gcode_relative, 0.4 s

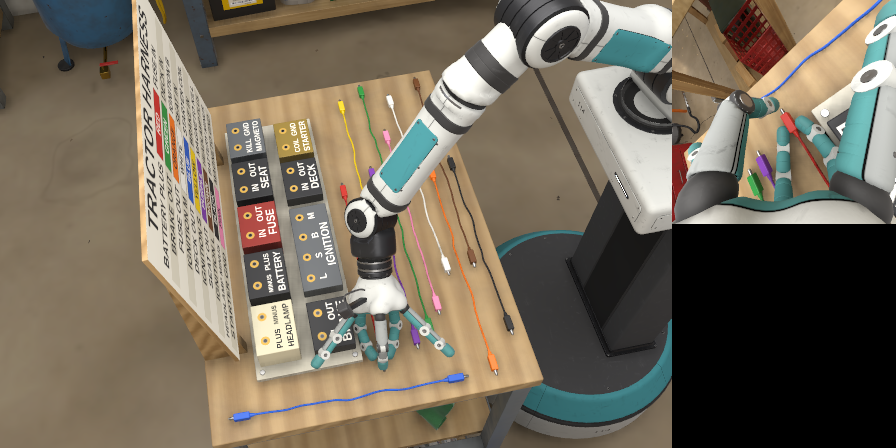R 622 289 25, 8 70 -71, -8 -71 -70, 29, tips 0 -23 147, 113 -37 129, 14 18 146, -14 18 146, -113 -37 129. Base. Camera 731 748 1171, -6 -55 -84, -98 18 -5

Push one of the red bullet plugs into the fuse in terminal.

G91 G1 X-0.2 Y-0.3 Z-0.4 A0.0 B0.0 C0.0 S0.0
M100 (thumb) 0.0 18.8 -10.8
M100 (index) -5.2 1.5 4.6
M100 (middle) -10.0 -13.4 -9.1
M100 (ring) 9.9 -14.6 -9.3
M100 (little) 5.2 1.5 4.6
